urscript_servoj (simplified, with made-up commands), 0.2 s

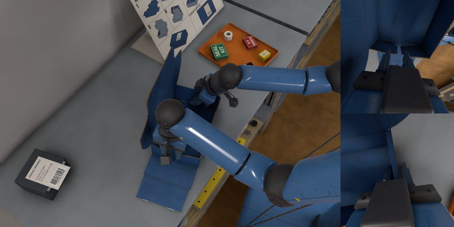R joints -16 1 90 -13 -64 15, 537 -127 823, 50 -6 -86, 4 -99 10, 26. L joints -12 16 87 0 -102 -76, 524 124 879, 2 0 -100, -100 -4 -2, 36. Torso joints 741. Base. Camera 323 530 1818, 23 -48 -85, -92 -38 -4
right: servoj([-0.2837, 0.0223, 1.5723, -0.2236, -1.1171, 0.2690])
right: rq_move(185)
left: servoj([-0.2059, 0.2778, 1.5171, -0.0008, -1.7790, -1.3299])
left: rq_move(157)
set_torso([0.741])
set_base([0.000, 0.000, 0.0000])

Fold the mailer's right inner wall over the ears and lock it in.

right: servoj([-0.2811, 0.0162, 1.5151, -0.2496, -1.0422, 0.2897])
right: rq_move(173)
left: servoj([-0.2072, 0.2886, 1.4797, 0.0023, -1.7700, -1.3279])
left: rq_move(154)
set_torso([0.739])
set_base([0.000, 0.000, 0.0002])
